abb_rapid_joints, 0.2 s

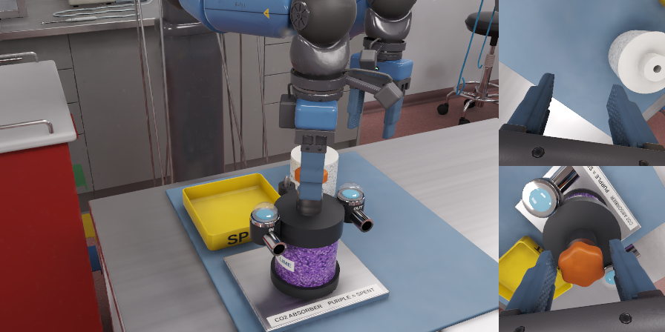R joints -10 49 49 0 -98 132, 687 -111 193, 0 0 -100, 84 -54 0, 58. L joints -11 18 98 5 -110 129, 534 107 164, 6 -10 -99, -90 -44 -2, 58. Torso joints 815. Base. Camera 1210 -449 555, -79 37 -49, 42 91 0
T_ROB_R: MoveAbsJ [-9.9,48.8,49.3,-0.3,-98.3,132.3], vmax, fine, tool0;
T_ROB_R: g_MoveTo 58.0;
T_ROB_L: MoveAbsJ [-11.2,17.5,97.6,5.0,-110.4,128.9], vmax, fine, tool0;
T_ROB_L: g_MoveTo 58.0;
Set_torso [815.4];
Set_base [0.0,0.0,0.0];

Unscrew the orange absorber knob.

T_ROB_R: MoveAbsJ [-9.9,48.9,49.2,-0.2,-98.3,132.3], vmax, fine, tool0;
T_ROB_R: g_MoveTo 28.0;
Set_base [-0.2,0.1,0.0];
